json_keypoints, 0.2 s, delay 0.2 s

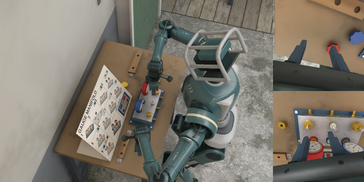R 323 -43 133, -1 0 -100, -27 96 0, 44. L 295 285 62, 0 0 -100, 8 -100 0, 56. Base. Camera 80 984 1784, 17 -51 -85, -95 -30 -1
{"right": {"points": [323.8, -43.2, 253.4, 331.8, -73.5, 133.2, 314.5, -11.9, 133.5]}, "left": {"points": [294.5, 284.8, 181.9, 297.8, 247.2, 62.0, 291.8, 322.5, 61.9]}, "base": [0.0, 0.0, 0.000]}

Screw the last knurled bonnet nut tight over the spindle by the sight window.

{"right": {"points": [330.3, -118.9, 237.0, 358.8, -133.1, 117.0, 302.0, -103.7, 117.0]}, "left": {"points": [294.7, 284.7, 181.8, 298.0, 247.2, 61.7, 292.0, 322.4, 61.8]}, "base": [-0.1, 0.1, 0.000]}
